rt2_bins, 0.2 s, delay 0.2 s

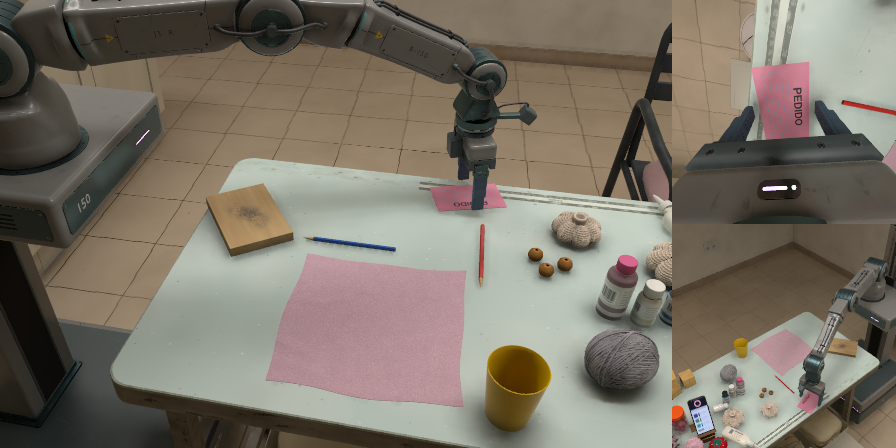R 744 244 23, 6 1 -100, 29 -96 1, 88. Camera 692 -731 673, -16 77 -61, 98 20 0

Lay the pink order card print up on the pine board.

0 128 128 125 128 128 128 52
